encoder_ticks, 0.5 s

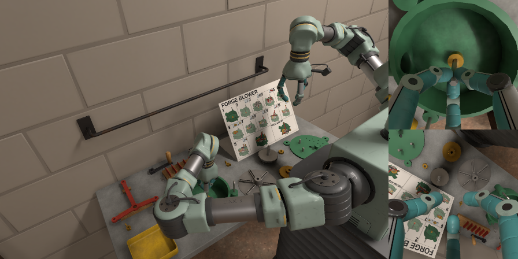R joints 115 23 -75 106 -109 134 131, 376 -66 390, 0 0 -100, 0 100 0, 31, tips 0 -24 147, 20 12 147, -20 12 147. L joints 74 59 -80 117 -138 107 -70, 450 298 91, 10 1 -99, -6 -100 -2, 4, tips 0 10 146, 8 -5 146, -10 -6 146. Torso joints 276. Base. Camera -131 637 876, 71 -39 -59, -54 -84 -10
3360,2306,1200,3258,805,3576,3544,31,0,-24,147,20,12,147,-20,12,147,2894,2716,1143,3383,475,3268,1255,4,0,10,146,8,-5,146,-10,-6,146,276,0,0,2048

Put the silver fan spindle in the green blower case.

3360,2305,1200,3258,805,3576,3543,32,0,-24,146,21,12,147,-21,12,147,2879,2721,1145,3388,467,3251,1265,0,0,11,146,7,-5,146,-9,-6,146,276,0,0,2048
